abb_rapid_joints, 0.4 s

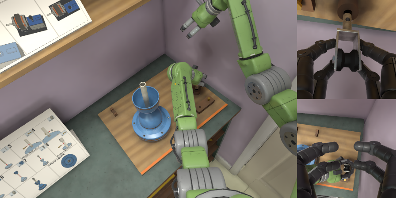R joints 17 -1 86 52 62 -131 121, 612 -294 1241, 57 8 -82, 14 -99 0, 23, tips 18 -19 131, 18 19 131, -18 19 130, -18 -19 130. L joints -38 40 6 49 51 -76 -117, 553 -313 974, 11 -65 -75, 99 17 0, 30, tips 19 22 146, 18 -23 146, -18 -4 146, -18 5 145. Torso joints 809. Base. Camera 130 231 1786, 50 -28 -82, -63 -77 -12
T_ROB_R: MoveAbsJ [16.5,-1.1,86.1,52.3,62.0,-130.9,120.9], vmax, fine, tool0;
T_ROB_R: g_MoveTo 22.9;
T_ROB_R: Set_thumb [18.2,-19.5,130.9];
T_ROB_R: Set_index [18.4,19.4,130.5];
T_ROB_R: Set_middle [-18.4,18.9,130.4];
T_ROB_R: Set_ring [-18.4,-19.3,130.3];
T_ROB_L: MoveAbsJ [-38.1,39.9,6.2,48.8,50.9,-76.4,-116.6], vmax, fine, tool0;
T_ROB_L: g_MoveTo 29.6;
T_ROB_L: Set_thumb [18.8,22.2,145.9];
T_ROB_L: Set_index [18.4,-23.4,146.1];
T_ROB_L: Set_middle [-18.4,-4.3,145.8];
T_ROB_L: Set_ring [-18.4,4.8,145.2];
Set_torso [809.3];
Set_base [0.0,0.0,0.0];

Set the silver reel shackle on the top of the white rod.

T_ROB_R: MoveAbsJ [16.5,-1.1,86.0,52.3,61.9,-130.9,120.8], vmax, fine, tool0;
T_ROB_R: g_MoveTo 22.7;
T_ROB_R: Set_thumb [18.3,-19.4,130.8];
T_ROB_R: Set_index [18.4,19.1,130.7];
T_ROB_R: Set_middle [-18.4,19.1,130.5];
T_ROB_R: Set_ring [-18.4,-19.6,130.4];
T_ROB_L: MoveAbsJ [-34.0,32.2,17.9,60.1,58.5,-97.1,-104.9], vmax, fine, tool0;
T_ROB_L: g_MoveTo 15.0;
T_ROB_L: Set_thumb [18.6,-8.3,131.2];
T_ROB_L: Set_index [18.4,18.9,123.1];
T_ROB_L: Set_middle [-18.4,33.6,116.0];
T_ROB_L: Set_ring [-18.4,-31.8,116.6];
Set_base [0.1,0.0,0.0];
